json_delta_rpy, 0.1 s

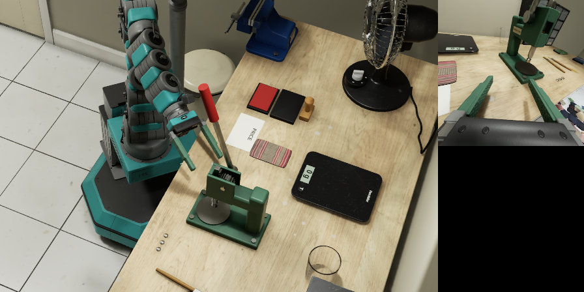R 516 21 936, 93 19 -32, 23 -96 12, 80. Camera 1593 -474 2512, -55 27 -79, 38 92 5

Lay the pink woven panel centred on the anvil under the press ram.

{"arm": {"position": {"x": -1.7, "y": 14.9, "z": -0.4}, "rotation": {"roll": -0.7, "pitch": 2.6, "yaw": 3.0}}}
